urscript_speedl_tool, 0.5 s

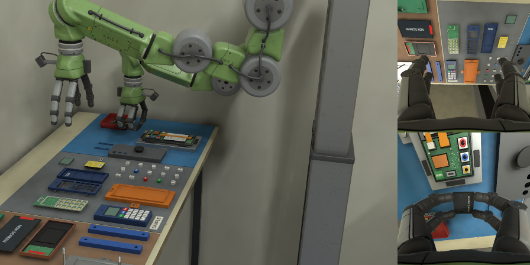R -192 710 1830, -1 100 0, -33 0 -94, 32, tips 18 -24 131, 18 23 131, -18 23 131, -18 -24 131. L -297 506 1408, 0 100 0, 20 0 98, 126, tips 18 74 147, 18 -74 147, -18 -74 147, -18 74 147. Base. Camera 1616, 1 37 93, 100 -4 0

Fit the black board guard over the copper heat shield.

speedl(in_tool([0.068, -0.032, -0.007, 0.00, 0.00, 1.23]), a=5) # right
rq_move(221) # right
set_thumb([0.000, 0.000, 0.000]) # right
set_index([0.000, 0.000, 0.000]) # right
set_middle([0.000, 0.000, 0.000]) # right
set_ring([0.000, 0.000, 0.000]) # right
speedl(in_tool([0.000, 0.000, 0.000, 0.00, 0.00, 0.00]), a=5) # left
rq_move(0) # left
set_thumb([0.000, 0.000, 0.000]) # left
set_index([0.000, 0.000, 0.000]) # left
set_middle([0.000, 0.000, 0.000]) # left
set_ring([0.000, 0.000, 0.000]) # left
set_base([0.000, 0.000, 0.000])
